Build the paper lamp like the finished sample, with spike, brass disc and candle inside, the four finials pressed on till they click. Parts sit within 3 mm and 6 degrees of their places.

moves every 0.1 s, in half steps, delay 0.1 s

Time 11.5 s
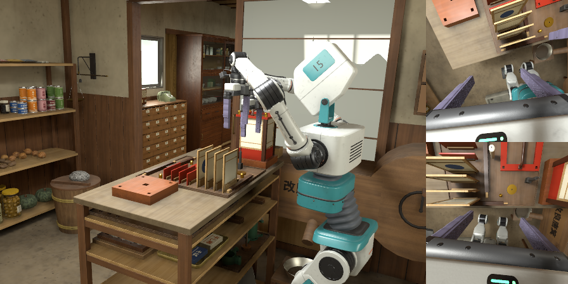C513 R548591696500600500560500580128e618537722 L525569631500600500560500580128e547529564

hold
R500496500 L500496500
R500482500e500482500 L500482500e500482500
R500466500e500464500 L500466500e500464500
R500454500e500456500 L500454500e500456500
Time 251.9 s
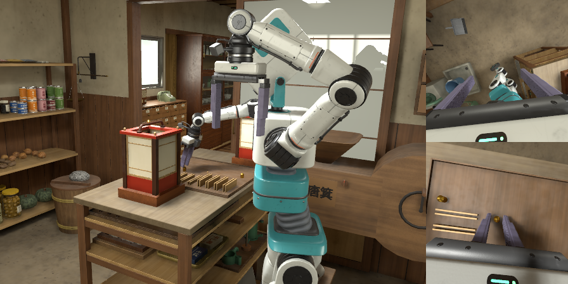C513 R465644728473595515548500588032e555562716 L516547487500600500422500562128e580515470

R500522500
R500512500
hold
hold
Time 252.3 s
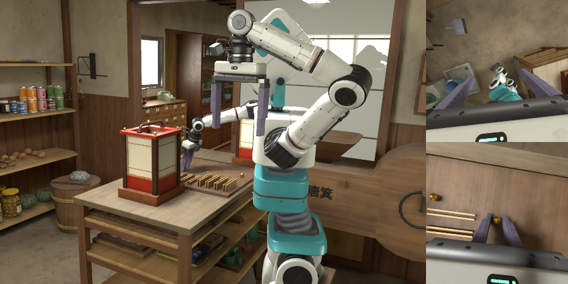C513 R464648728473595515548500588032e555563716 L516547487500600500422500562128e580515470

R500500500500498500468
hold
hold
hold
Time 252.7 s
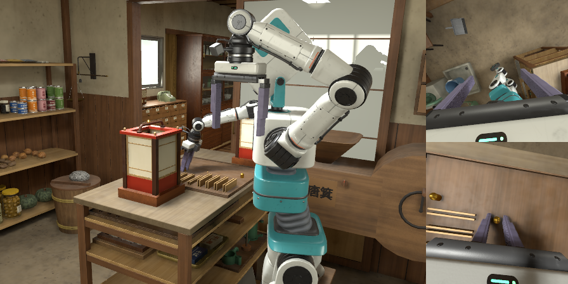C513 R464648728473595515547500588022e555563716 L516547487500600500422500562128e580515470

hold
hold
R500488500
R500468500
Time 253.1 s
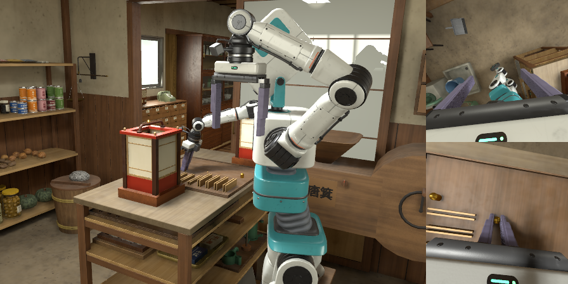C513 R465647728473595515547500588017e555563716 L516547487500600500422500562128e580515470

R500444498
R500422500
R500406498e514480501
R501398492e510476499
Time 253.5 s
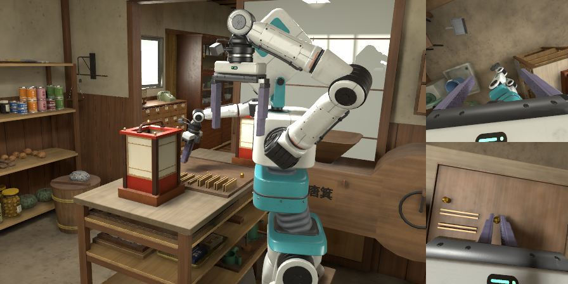C513 R464631728473595515547500588017e558560717 L516546487500600500422500562128e580514470

R504396481e506472497
R507398467
R509404453500502500500
R512414438
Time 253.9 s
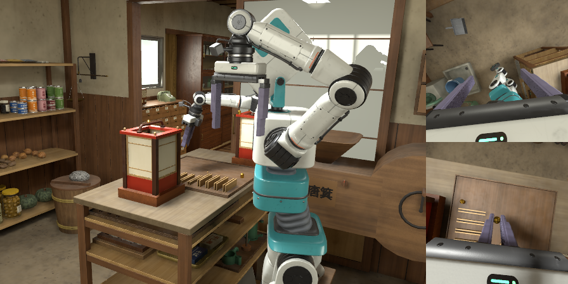C513 R466609721472595515548500588017e559555716 L516547487500600500422500562128e580514470

R513422426
R514430418
R513438414
R511444408e476464486
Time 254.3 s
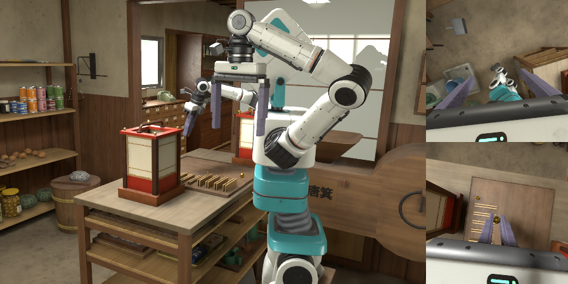C513 R469593704472595515548500588017e557550715 L516547487500600500422500562128e580514470

R508450405e474458483
R506454403e468458479
R504456401e463458476
R502456399e459454470
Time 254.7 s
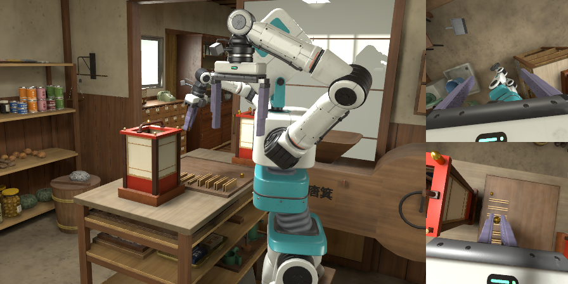C513 R471582683472595516548500588017e550540710 L516546487500600500422500562128e580514470

R496458400e454452463
R486458401e449450455
R476460404e444450445
R466460407e443452437
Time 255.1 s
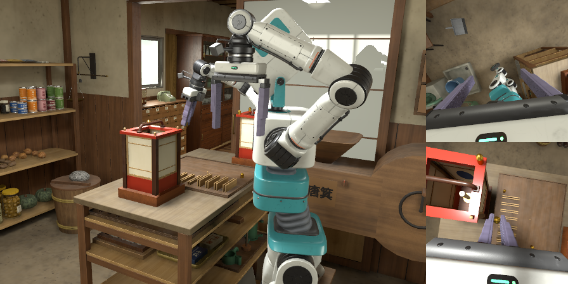C513 R468573661473595515548499588017e539529700 L516547487500600500422500562128e580514470

R460460408e442456430
R456460408e444460423
R452464408e445466419
R449466411e447472413
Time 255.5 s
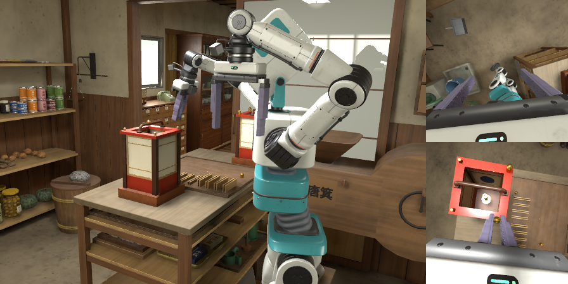C513 R459564641473595515548499588017e526520683 L516547487500600500422500562128e580515470

R445468413500502502500e450478409
R445474413e454486404
R447488419e459496412
R453510430e464508427
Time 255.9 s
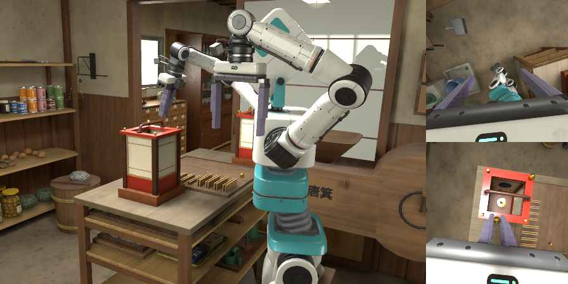C513 R447559622474595516549499587017e516517662 L516547487500600500422500562128e580514470

R465532455e474514458
R482548482e486518497
R496550498e494516517
R502542502
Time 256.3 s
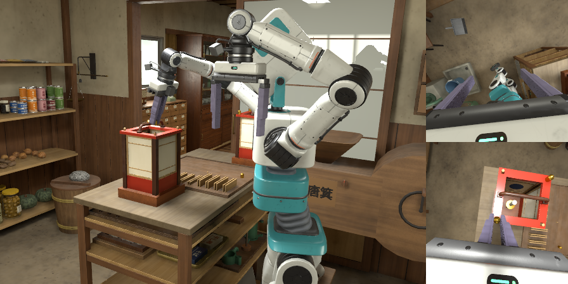C513 R442568616473595516549500587017e512520658 L516547487500600500422500562128e580515470

R500526502
R500510500
hold
hold
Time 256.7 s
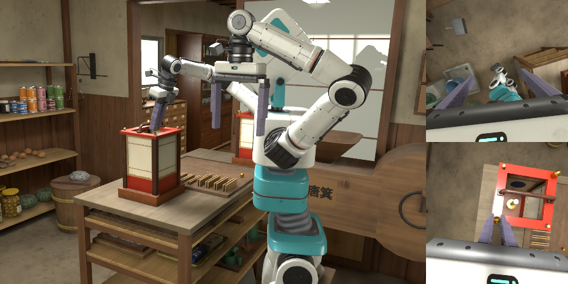C513 R442572616473595515549500587017e511522659 L516547487500600500422500562128e580515470

hold
R500500500
R500502500
R500506500
R500510500
R500510500
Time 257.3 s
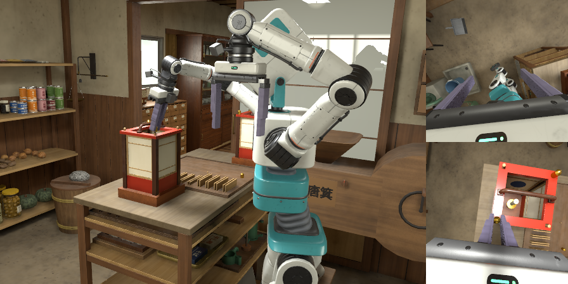C513 R442573616473595516549500587017e511522660 L516547487500600500422500562128e580515470

R500510500
R500510500
R500510500
R500508500
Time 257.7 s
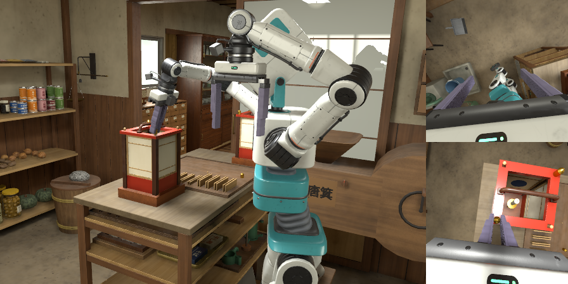C513 R442575616473595516549500587017e511523660 L516547487500600500422500562128e580515470

hold
hold
hold
R500500500500500500510
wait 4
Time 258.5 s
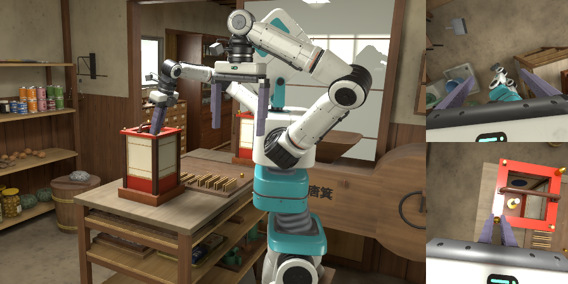C513 R442576616473595516549500587023e510523660 L516547487500600500422500562128e580515470

hold
R500492498
R502480498
R504476498
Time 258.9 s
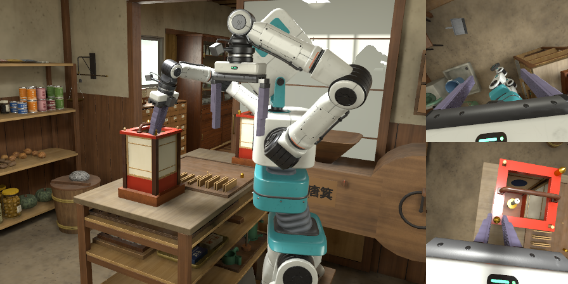C513 R442574616473595516549500587027e511522660 L516547487500600500422500562128e580515470

R506478497
R504484500
R500492500
hold
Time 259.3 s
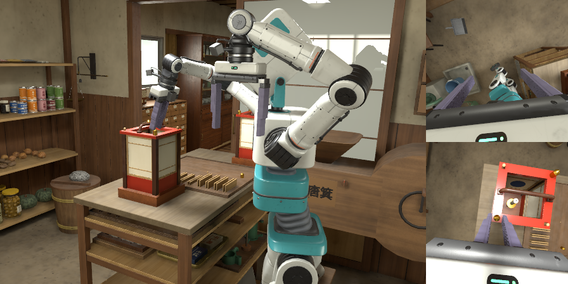C513 R443570615473595515549500587027e511521659 L516547487500600500422500562128e580515470

hold
R500500500500500500473
hold
hold
hold
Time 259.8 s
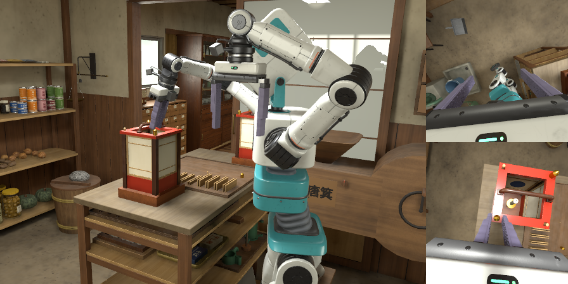C513 R443570615473595515549500587011e511521659 L516547487500600500422500562128e580515470

hold
hold
R500504500
R500512500
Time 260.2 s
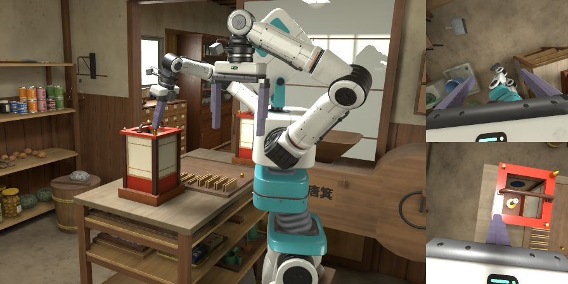C513 R443570615473595515549500587000e511521659 L516547487500600500422500562128e580515470

R500518500
R500524500
R500530500e498504504
R498536500
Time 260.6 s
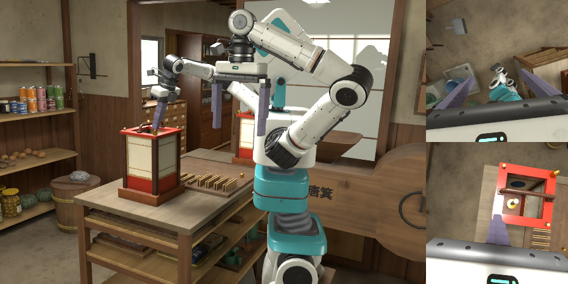C513 R443571615471594515549501587000e512521660 L517546486500600500422500562128e580514470

R498538502499500494500
hold
hold
R498516502
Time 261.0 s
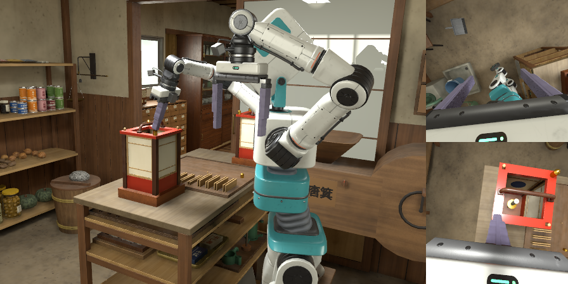C513 R443571615470594515549501587000e512521660 L517547486500600500422500562128e580515470

R500492502
R501468506500498496500
R509448511500496498500
R532456535501488494500
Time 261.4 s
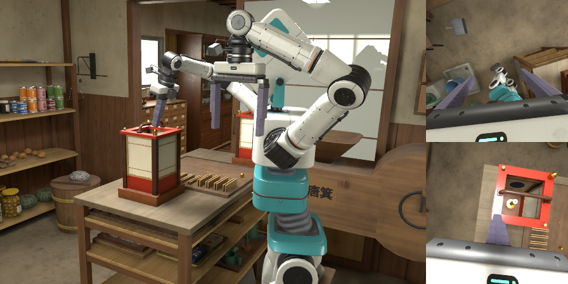C513 R444565616473595515548500588000e512520659 L516547487500600500422500562128e580515470

R549476561501480490500e530490561
R558494578501474488500e539498582
R565508582501472486500e541510588
R567514582501472486500
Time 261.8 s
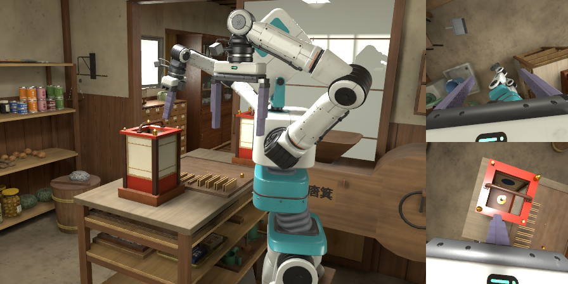C513 R456563632479597511531496595000e520520676 L516546487500600500422500562128e580514470

R565520580501472486500
R562530578501474488500
R558542574501474488500
R551560565501478490500e543542564
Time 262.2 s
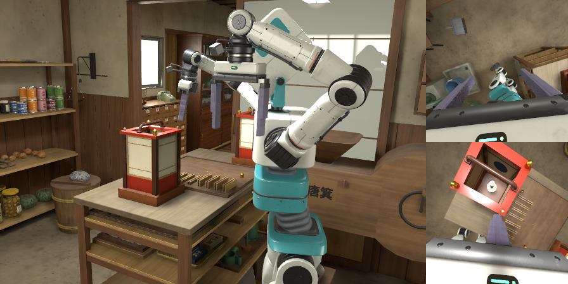C513 R470569649485599508510494599000e530527693 L516546487500600500422500562128e580515470

R539578550499484492500e538544554
R528588533499488494500e528544541
R518588522499492494500
R509578513
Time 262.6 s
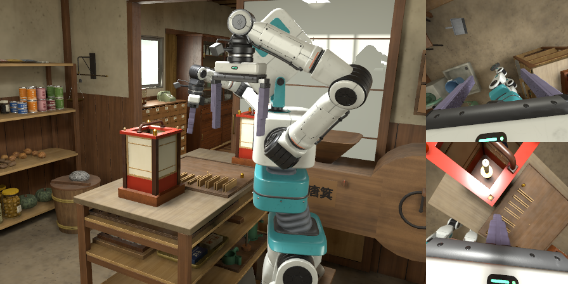C513 R476587657489599506499494600000e537537704 L516547487500600500422500562128e580515470

R505568506500498498500
R502556502
R500542502
R500522500
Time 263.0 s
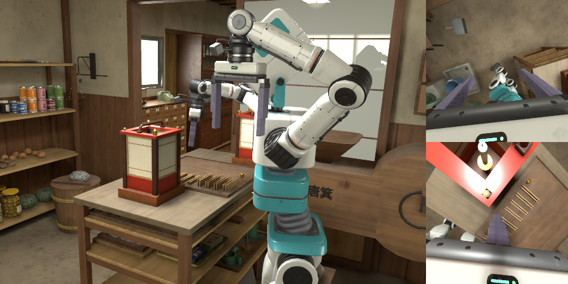C513 R477600658489599506498494600000e538543706 L516547487500600500422500562128e580515470

hold
R500500500
hold
B500500499
B500500491
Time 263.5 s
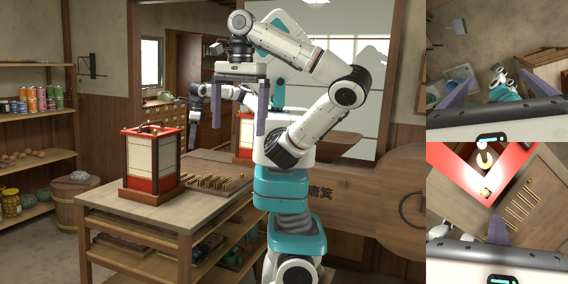C513 R477601658489599506498494600000e538543706 L516547487500600500422500562128e580515470

B500500476
R500500502 B500500459
L498500502 B500500445
R502500502 B500500437
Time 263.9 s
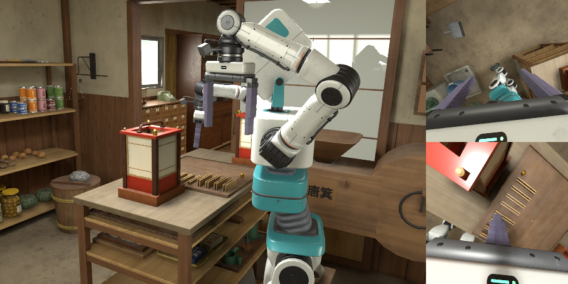C513 R487601669490599507510494599000e553543710 L506547494500600500429500571128e568515470

B500500434
B500500437
R500500500 B500500445
L500500500 B500500458
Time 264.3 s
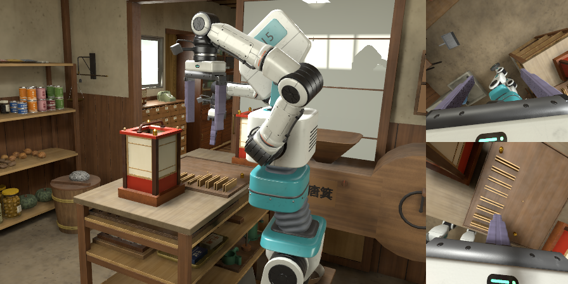C513 R506601684491599508528494596000e578543712 L491547509500600500444500583128e547514474

B500500473
R498500498
L502500498
hold
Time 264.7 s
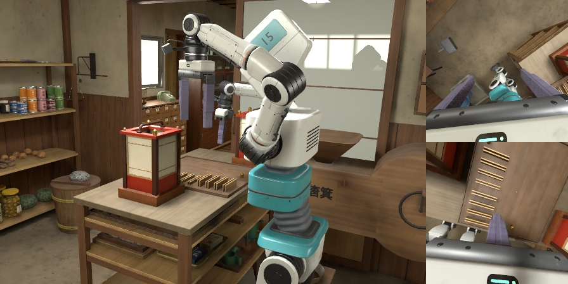C513 R510601687492599509533494594000e584543711 L488546513500600500448500585128e542515475

hold
hold
hold
hold
R515518509500496498532
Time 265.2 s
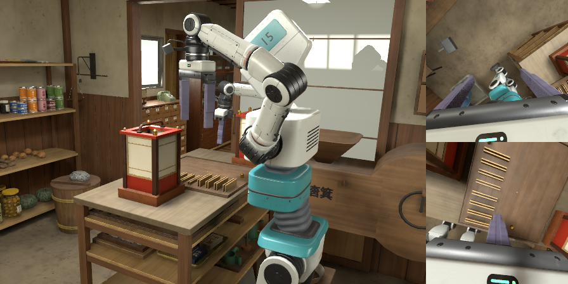C513 R510601687492599509533494594000e584543711 L488547513500600500448500585128e542515475

R532538519498490496500
R547556529496484496500
R556568534495482494500
R560574538497480494500
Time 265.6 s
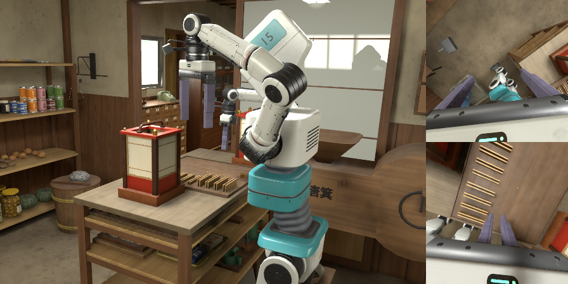C513 R520612693494600506523496597032e594551714 L488546513500600500448500585128e542515475

R562574540497478494500
R562572538495480494500
R558570534495482494500
R549560531498484496500
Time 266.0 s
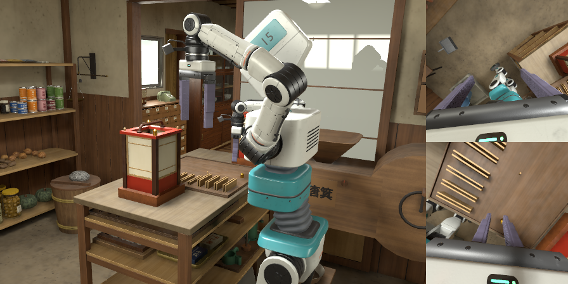C513 R533628701498600502507498600032e608560714 L488546513500600500448500585128e542515475

R543550526498486496500
R534540521498488496500
R524530518498492498500
R513516509
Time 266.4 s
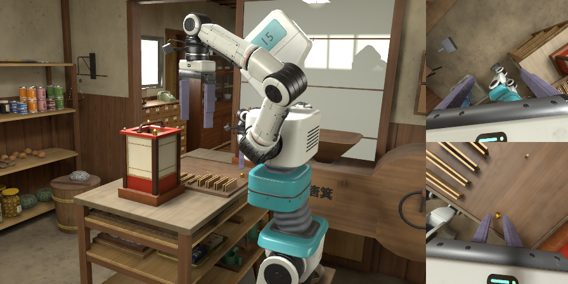C513 R541637706500600500498500600032e616564712 L488547513500600500448500585128e542515475

hold
R500500500
hold
R500504500
R500516498
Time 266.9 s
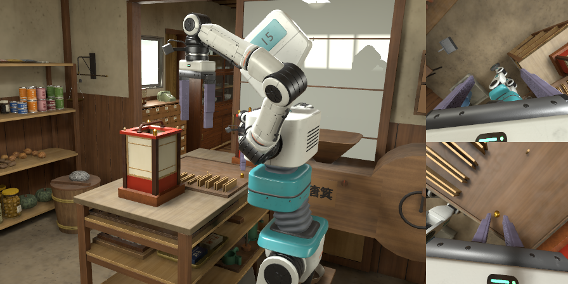C513 R541638706500600500498500600032e616565712 L488547513500600500448500585128e542515475

R498530498
R498538500
R500538500
R502530500
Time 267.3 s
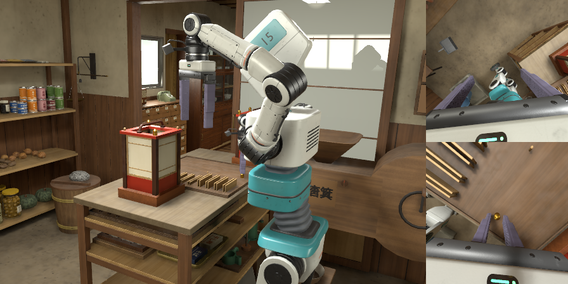C513 R541645706500600500498500600032e615566712 L488547513500600500448500585128e542515475

R500520500
R498510500
hold
hold
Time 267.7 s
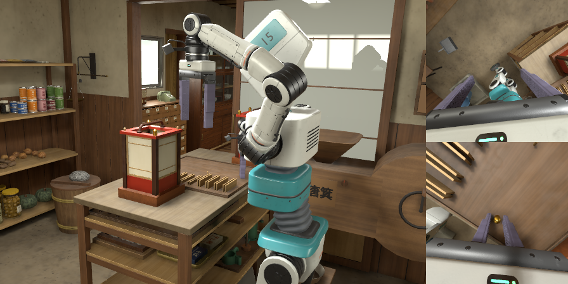C513 R541649706500600500498500600032e614566712 L488547513500600500448500585128e542515475

R502500500500498500468
hold
R500500500
hold
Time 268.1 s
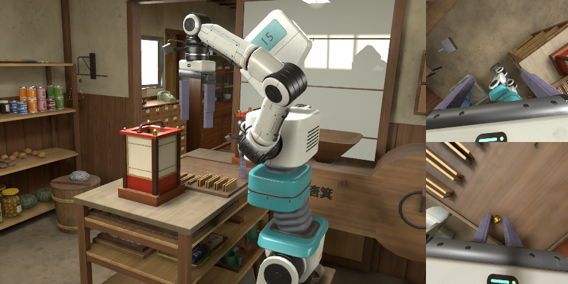C513 R541649706500600500497500600028e615566712 L488547513500600500448500585128e542515475

hold
hold
R500496500
R500478500
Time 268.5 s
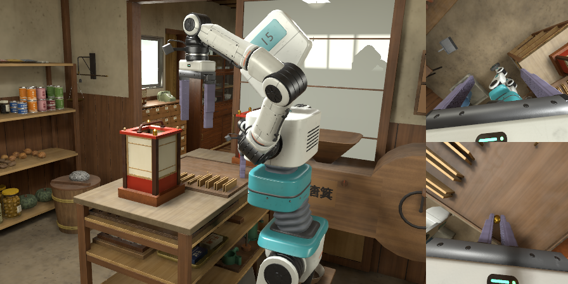C513 R541648706500600500497500600017e615566712 L488547513500600500448500585128e542515475

R500456500
R500434500500502500500
R498420500e502482500 Le500500500
R498410498
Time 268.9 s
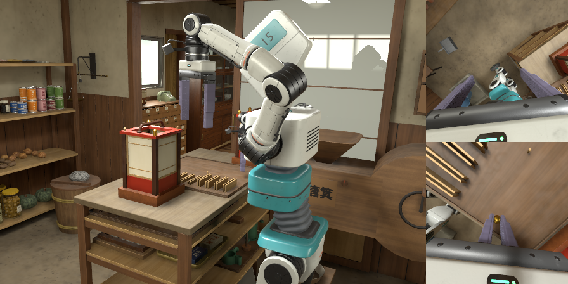C513 R541635706499600500498500600017e616564712 L488546513500600500448500585128e542515475

R496406498500502498500
R494406499500504498500
R490408497500504500500
R485414493500508500500
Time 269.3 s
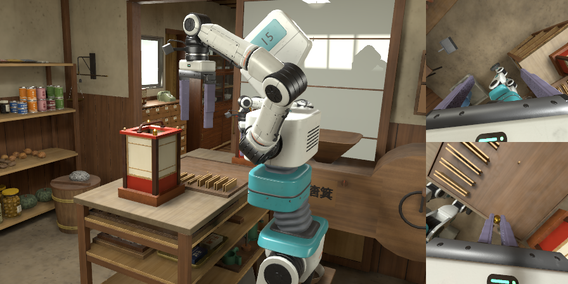C513 R539614706499600500500500600017e614560712 L488547513500600500448500585128e542515475

R481422492500512498500
R477434492500514498500
R475446493500512500500e470466501
R479458494500510500500
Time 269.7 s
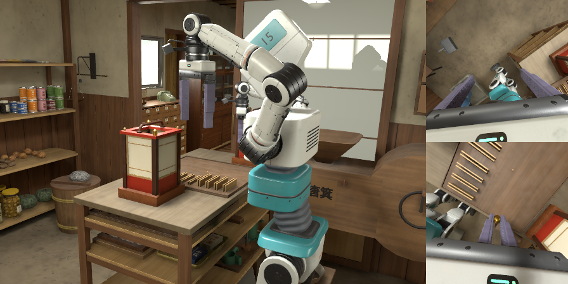C513 R535599704500600500510500600017e606553713 L488547513500600500448500585128e542515475

R485468495500508500500
R492484497
hold
R500500500
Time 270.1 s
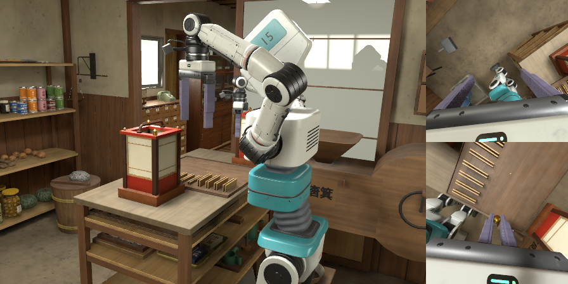C513 R533595703500600500513500599017e604550713 L488547513500600500448500585128e542515475

hold
B500500501
B500500508
B500500520
R498500500 B500500535
L500500498 B500500548
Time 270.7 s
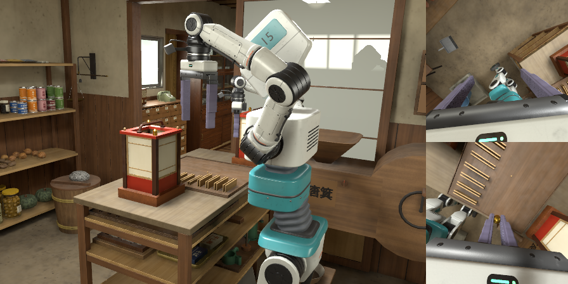C513 R528595701500600500509500600017e596550714 L491546509500600500444500583128e548515473

R498498498 L502500498 B500500558
L502500498 B500500566
B500500571
B500500572
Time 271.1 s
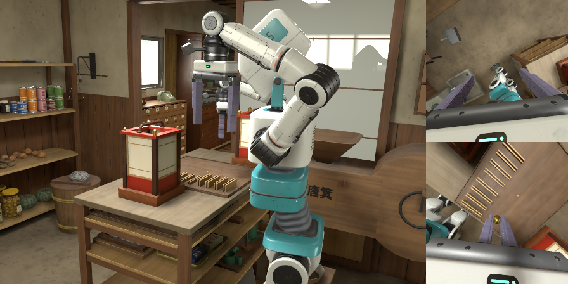C513 R506595691500600500491500600017e569550716 L505546495500600500430500571128e570515470

B500500571
R500500500 B500500566
B500500559
B500500548
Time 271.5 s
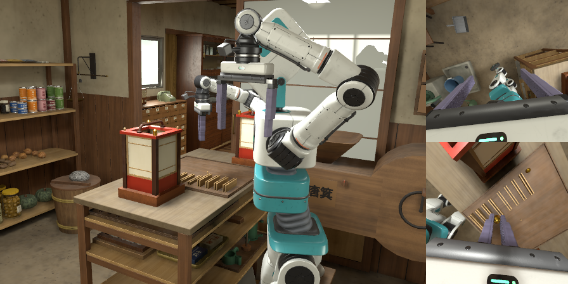C513 R484595673500600500470500595017e541550712 L524547482500600501417500555128e592515471

B500500536
B500500522
R500500502 L498500502
R502500504
